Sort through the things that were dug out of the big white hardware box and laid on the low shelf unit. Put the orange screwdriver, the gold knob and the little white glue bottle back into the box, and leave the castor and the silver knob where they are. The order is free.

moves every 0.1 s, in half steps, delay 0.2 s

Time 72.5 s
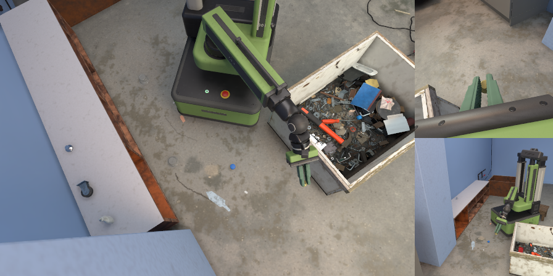C571 R580775291521567429404499471012e554730360

R656508608505460502500
R651510615505460502500
R643514623508462503500
R633520628511462506500
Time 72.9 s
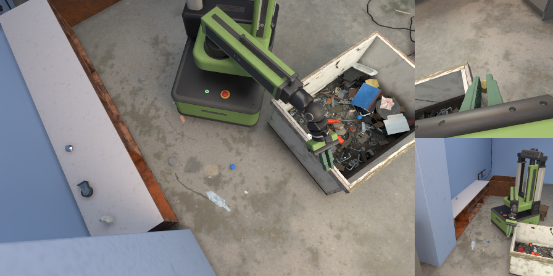C571 R608776309536569437414499449012e567730370

R621530631514464511500
R605542634520464519500
R589554639525466526500
R572562645531466534500
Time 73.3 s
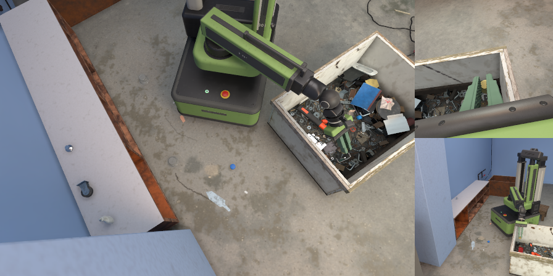C571 R628780330543574449425498434012e579730380

R557566650534466539500
R543564654536466545500
R532556659535466547500
R522548660535468547500
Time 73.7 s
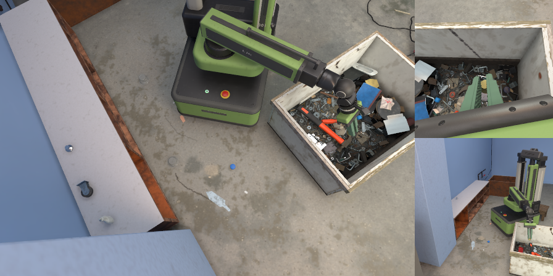C571 R637788350536587466437497423012e594730387

R514536657534468548500
R506526641531472543500
R501516621527474538500
R498508589520480528500
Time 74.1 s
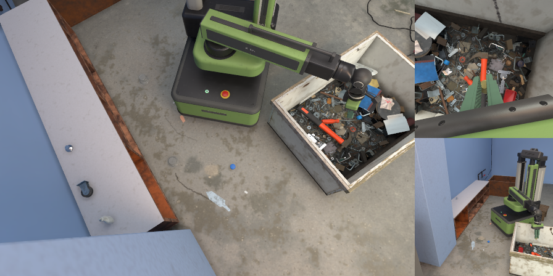C571 R640795375516598487452497412012e609730395

R498504563514486520500
R499500536510492513500
R500500518505496506500
hold
